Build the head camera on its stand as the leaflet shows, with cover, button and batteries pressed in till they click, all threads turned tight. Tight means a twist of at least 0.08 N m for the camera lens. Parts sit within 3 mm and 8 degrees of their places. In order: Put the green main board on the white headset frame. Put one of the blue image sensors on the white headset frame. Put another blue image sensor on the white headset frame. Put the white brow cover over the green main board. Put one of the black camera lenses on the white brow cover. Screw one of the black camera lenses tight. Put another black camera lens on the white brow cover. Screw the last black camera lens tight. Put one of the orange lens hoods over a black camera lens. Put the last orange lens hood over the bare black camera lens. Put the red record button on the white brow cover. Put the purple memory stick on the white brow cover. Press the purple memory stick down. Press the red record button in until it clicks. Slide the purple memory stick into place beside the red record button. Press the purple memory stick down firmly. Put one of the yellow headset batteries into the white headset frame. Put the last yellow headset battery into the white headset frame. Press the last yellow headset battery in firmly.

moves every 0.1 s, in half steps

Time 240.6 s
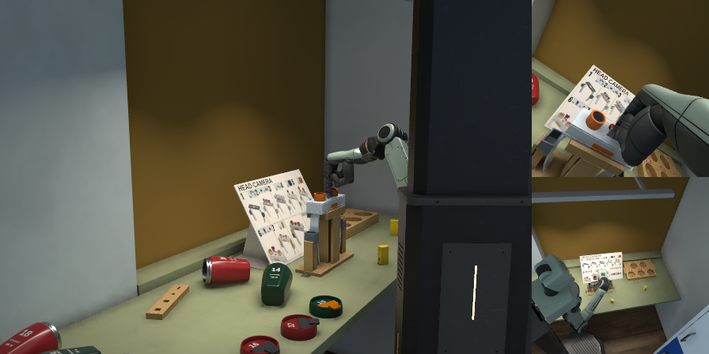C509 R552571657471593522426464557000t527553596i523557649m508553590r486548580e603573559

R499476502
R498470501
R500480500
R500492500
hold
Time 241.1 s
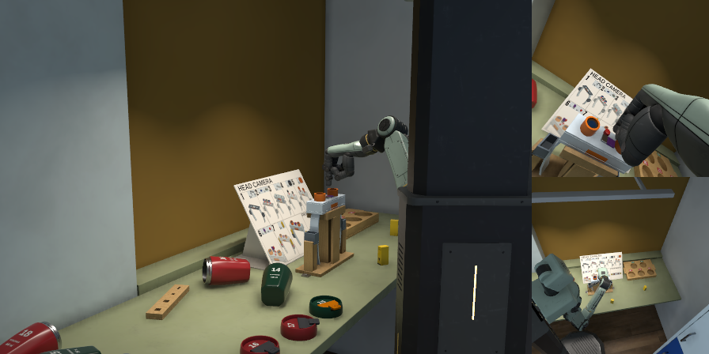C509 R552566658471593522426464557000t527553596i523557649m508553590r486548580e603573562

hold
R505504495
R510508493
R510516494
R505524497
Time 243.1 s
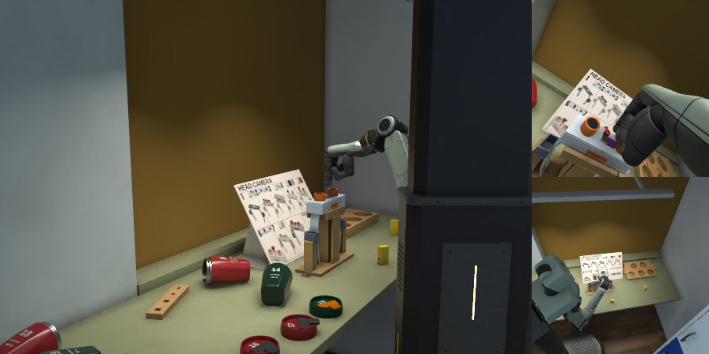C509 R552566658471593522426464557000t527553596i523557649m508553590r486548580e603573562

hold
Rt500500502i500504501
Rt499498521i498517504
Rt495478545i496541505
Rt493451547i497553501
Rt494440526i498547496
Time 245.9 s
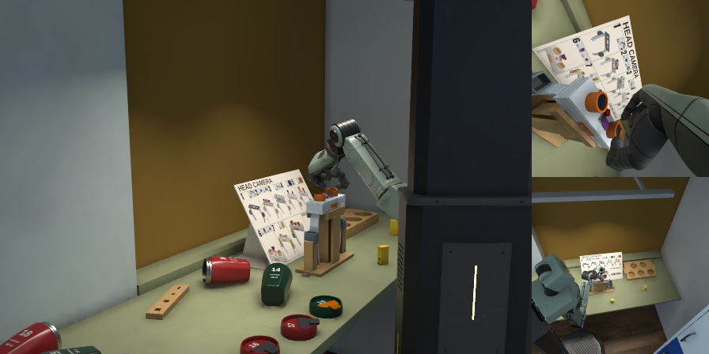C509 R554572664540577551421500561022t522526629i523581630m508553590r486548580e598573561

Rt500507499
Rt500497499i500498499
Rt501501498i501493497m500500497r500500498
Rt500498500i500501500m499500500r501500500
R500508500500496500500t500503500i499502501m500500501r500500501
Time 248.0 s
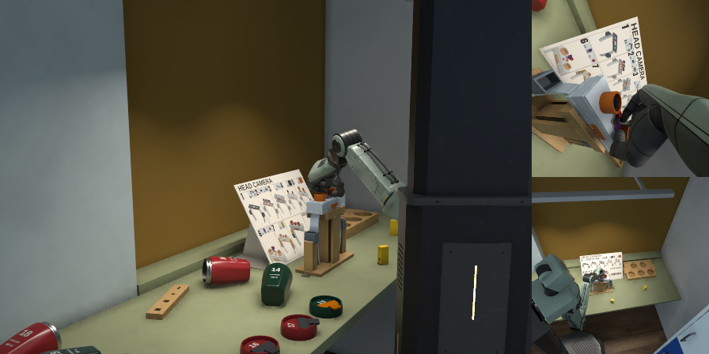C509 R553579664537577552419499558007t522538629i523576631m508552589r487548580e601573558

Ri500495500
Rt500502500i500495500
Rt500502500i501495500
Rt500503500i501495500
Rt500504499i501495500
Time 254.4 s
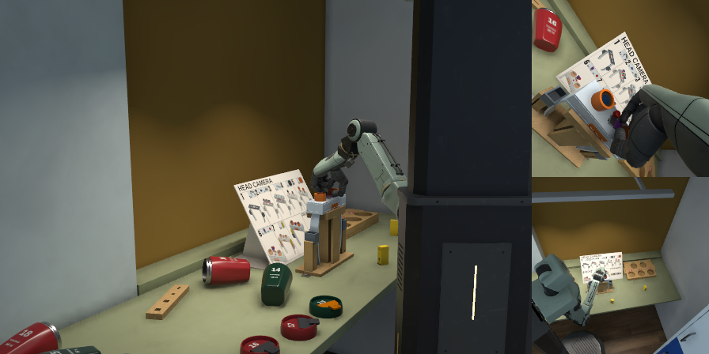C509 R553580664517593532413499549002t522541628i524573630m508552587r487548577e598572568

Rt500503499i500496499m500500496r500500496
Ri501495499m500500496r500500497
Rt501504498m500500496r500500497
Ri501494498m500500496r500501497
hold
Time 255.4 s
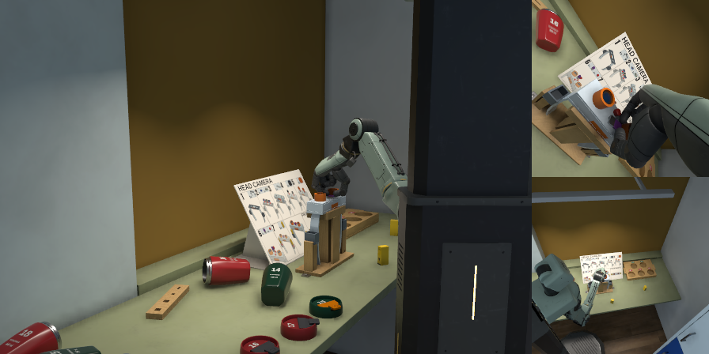C509 R554579663517593532413500549003t523541628i524572630m508553577r487551568e598572568

R504490495i500498499m500501501r500500501
R501488496m500500502r500500503
R499488498m500499503r500499503
hold
hold
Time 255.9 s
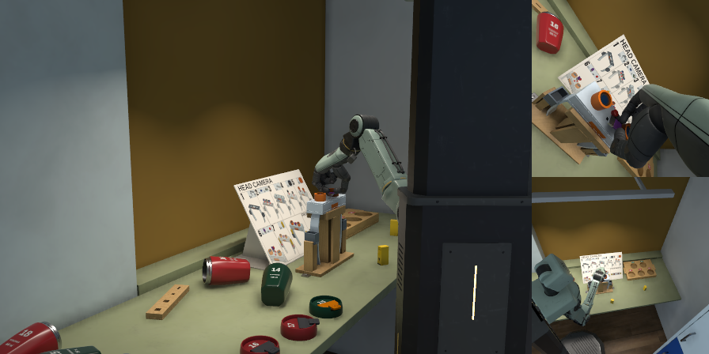C509 R554577662518593532413500549003t523540628i524572630m508553580r486550571e598572569

hold
R501490498
R501482498
R502478499i500498500m500500501r500500501
R507476498t500502500i500498500m500501500r501500500
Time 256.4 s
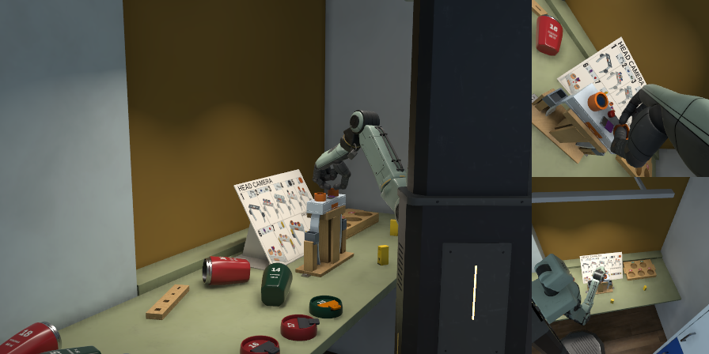C509 R555573662517593532413500549000t523542627i524570630m508553580r486550571e598572570

R525472507t500501501i500499501m500500510r500498509
R548470515t499503501i500496501
R572480526t499503501r500499506
R588494533t500504500i501495500
R562502522t500504500i500496500
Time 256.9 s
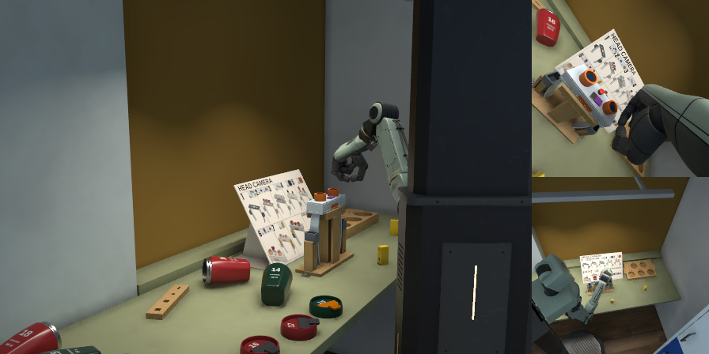C509 R572568667517593532413499549000t522547628i525565631m508553590r487548580e600571576

R523502508t500504500i500497500
Rt500499500i500499500
Rt501501499i501497498m500500498r500500498
R500500500500500500500m500500497
Rt500497500i499503500m500500498
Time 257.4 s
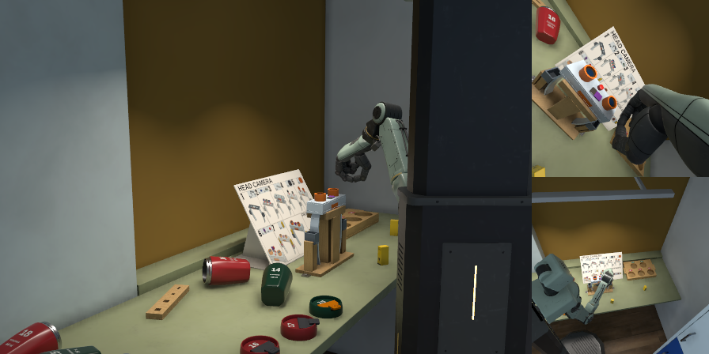C509 R573568668517593532413500549000t522547628i525563630m508553588r487548578e601571576

Rt500490500i498512500m500500501r500500501
Rt500485500i498517500r500500502
Rt500488501m500500502
Rt500494500
Rt500498500
hold
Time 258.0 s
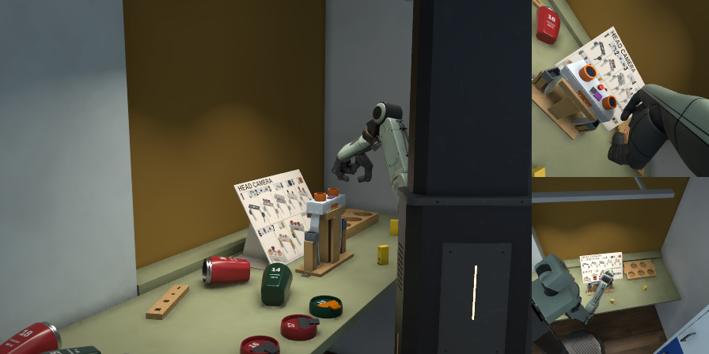C509 R573568668517593532413500549015t522532629i523581630m508553590r487548580e601571576

hold
hold
R498496499
R499490498
R499484496
R498478493
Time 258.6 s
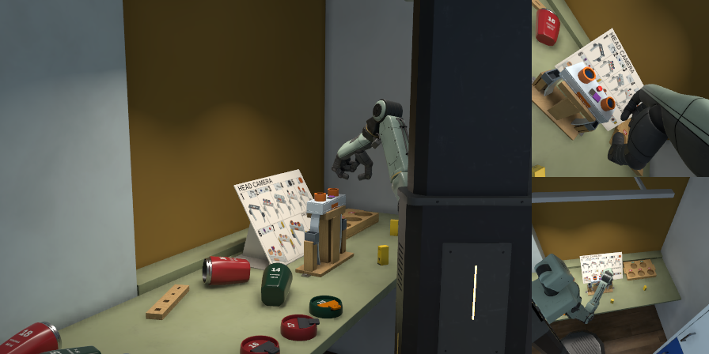C509 R572566667517593532413500549016t522532629i523581630m508553590r487548580e601571577

R494466492
R494458490
R498472493
R499492498
hold
hold
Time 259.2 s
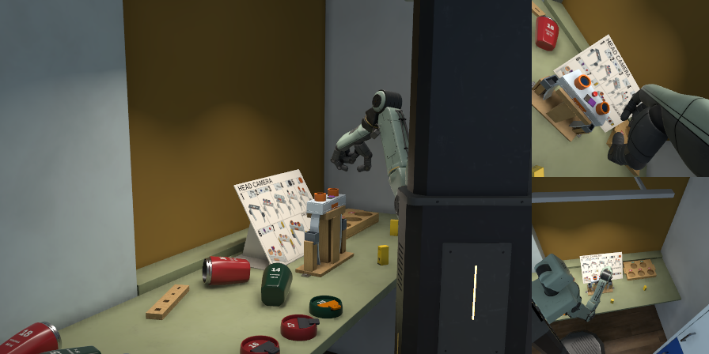C509 R571559665517593532413500549016t522532629i523581630m508553590r487548580e599569582

R483494495501502504500t500501500i500499500
R461492491500506508500t500502499i500498499m500500499r500500499
R447514487499510510500t500501500i500499500m499500500r499500500
R442540484501510513500t500501500i500499500r500500499
R450552486501510513500i500500501r500500501
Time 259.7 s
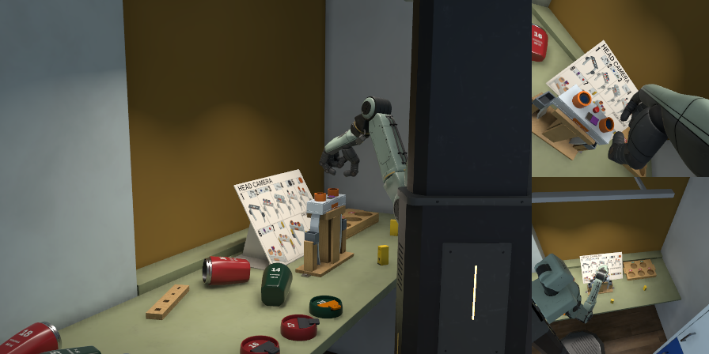C509 R559564662511595530417492555014t522533628i523579630m507553589r486548579e598571576

R463550490501508513500
R481546495502504509500
R495540496501502504500
R499524498
R498508499501500502500
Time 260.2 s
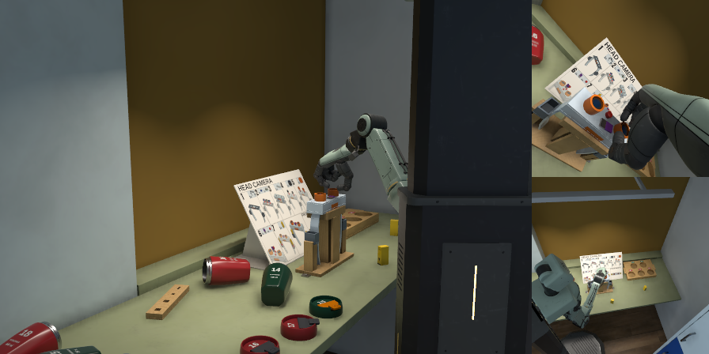C509 R555573661508595530419488558013t522534628i523580631m507552590r487548580e600573565

R500500500
hold
hold
hold
R500510500500498500500
R500522500498494499500
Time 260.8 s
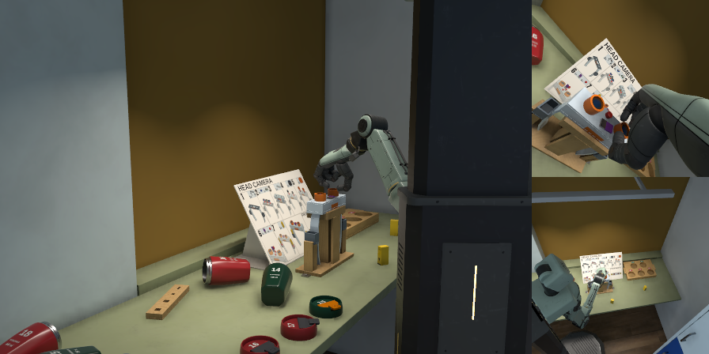C509 R555574661507595531419487557013t522534628i523580631m507552590r487548580e601573564

R500524500
R500520500
R500516500
R500514500
R500510500
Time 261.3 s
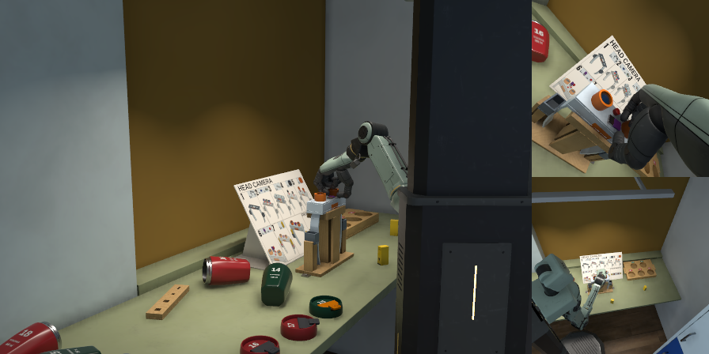C509 R555579661506595530418488555013t522534628i523580631m507552590r487548580e601573562

R500508500
hold
hold
Rt500501500i500498500
Rt500504500i501495500
hold
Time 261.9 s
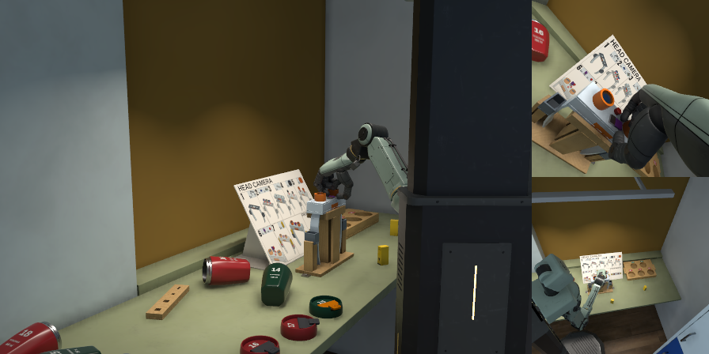C509 R555580661506595530418488555012t522534629i523578631m507552590r487548580e602573561

Rt500499500i501495500
Ri500495500
Ri500495500
Ri500495500
Ri501495500
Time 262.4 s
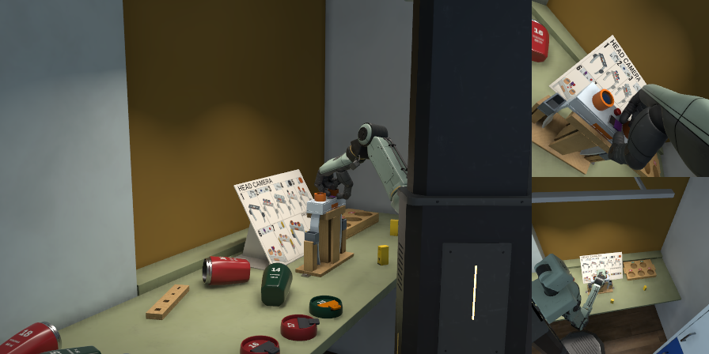C509 R555580661506595530418487555010t522533629i524572631m507552589r487548580e601573561

Ri501495500
Ri501495500
Ri500495500
Ri500495500
R502506499i500495500
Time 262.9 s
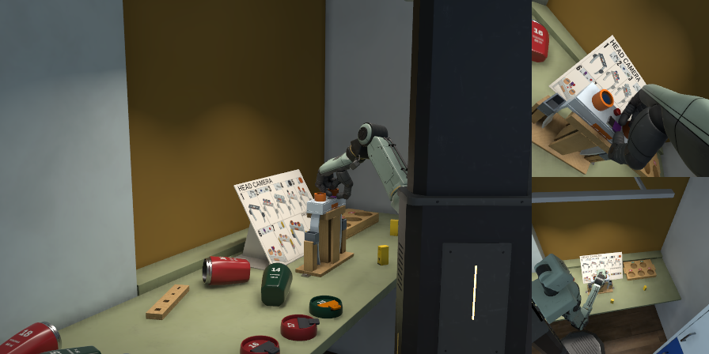C509 R555580661506595530418487555007t522533629i525567630m507552589r487548580e601573562

hold
Rt500502499i500499499r500500499
Rt500505499i500497499m501500497r500500497
Rt500504499m501500496r500500496
Rr500500496
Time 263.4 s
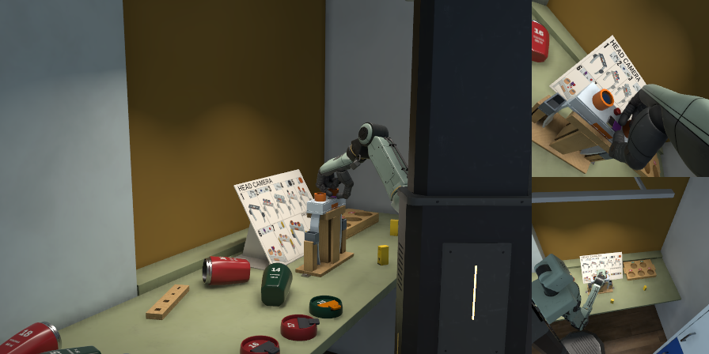C509 R555580661506595531418487555005t522535629i524567631m508553586r487548577e601573561

Ri501496498m500500496r500500496
Rm500500496r500500497
Rm500500496r500501497
Rm500500496r500501497
R500502500
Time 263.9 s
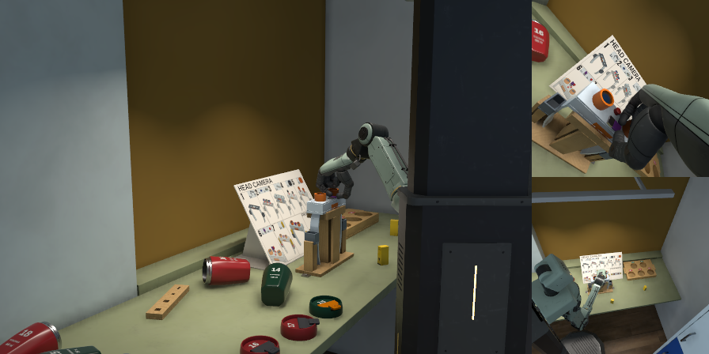C509 R555580661506595530418487555005t523536629i525567631m508553581r487549572e602573561

R500498500m500501497r500501498
R499496502
R500492500t499500499i500497498m500501500
R500488500m500500502r500500501
R500488500t500500499m500499503r500500502
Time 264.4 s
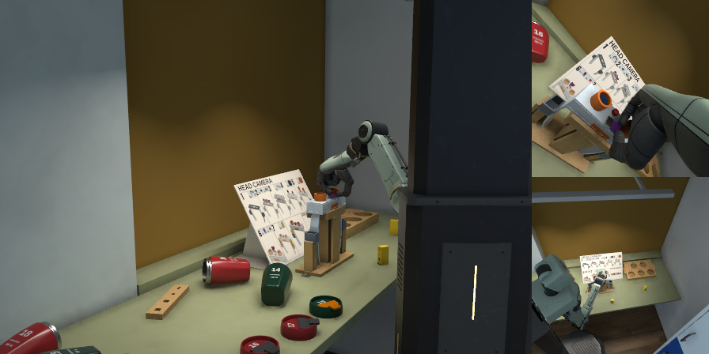C509 R555578661506595530418488555006t522535629i525567630m508553579r486550570e601573563

Ri500498499
R500498500m500500502r500500502
hold
hold
R500508500
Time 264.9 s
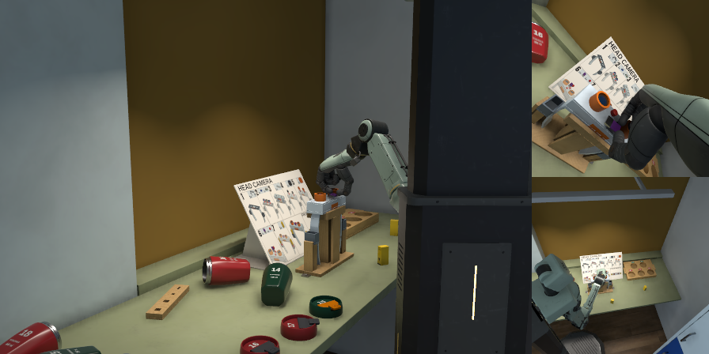C509 R555577661506595530418488555006t523535628i525567630m508553582r486550573e601573563

R500514500
R501510496500508500500
R502504494500516500500
R502502492502524501500
R503500490502528499500
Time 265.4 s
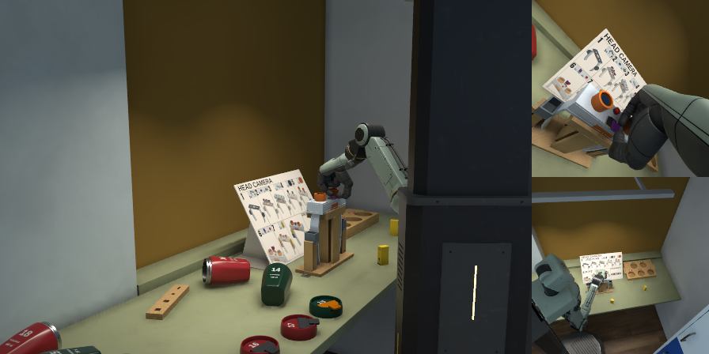C509 R556579660510595529426487566006t522535628i525566630m508553582r486550573e602573559

R501500490501530498500
R498500491500532500500
R498500491500530500500t500502500i500498500
R498500491500528500500i501497499r500500499
R498500491500526500500t500502499i501496499m500500499
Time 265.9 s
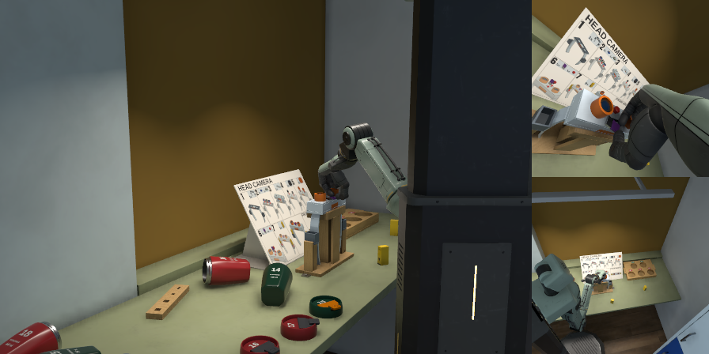C509 R556579657518595525448488584005t522536629i525567631m508553582r486550572e602573557

R498500493500522500500t500503499i501495498m500500498r500500498
R499500496501512498500m500500497
Rr500501498
R500502500500500500500
Rt500501498i500496498m500500501r500500501
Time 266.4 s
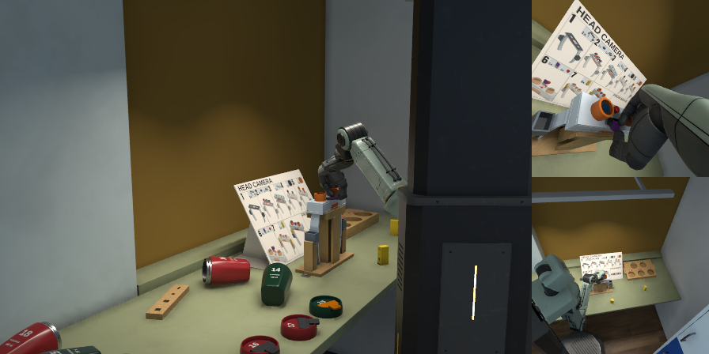C509 R556579656520595524455487588004t522537629i525567631m508553579r486551570e602573557

Rt500500499i500497499r500499501
Ri500499500m500500501
Rt500500501i500501500m500500499r500500499
Rt500499501
Ri500502500
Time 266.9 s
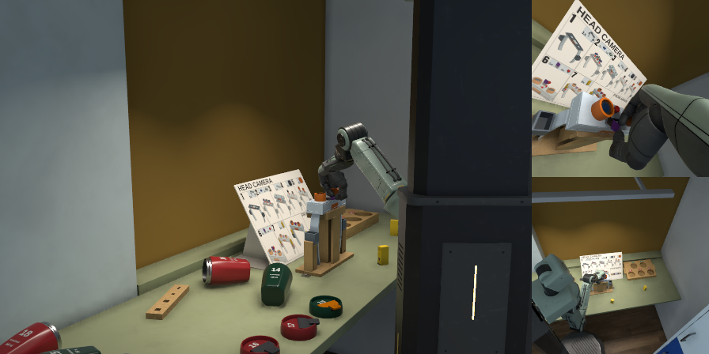C509 R556579656520595524455488588006t522536629i524568631m508553579r486550570e602573557

R500500500t500498500
Rt500497500i500503500
Rt500495499i499508499m500499504r500499504
Rt500498499i499508499m500500507r500499506
Rm500500507r500499507
